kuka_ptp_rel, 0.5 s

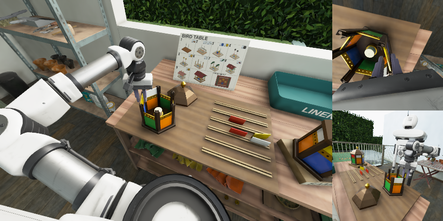R joints -82 101 81 109 76 95 141, 655 202 159, 0 0 -100, -19 98 0, 20. Torso joints 637. Base. Camera 247 14 576, 65 12 -75, 18 -98 0

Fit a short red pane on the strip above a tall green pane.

PTP_REL {A1 0.40, A2 1.12, A3 -1.48, A4 -0.69, A5 -1.49, A6 1.15, A7 -0.18}
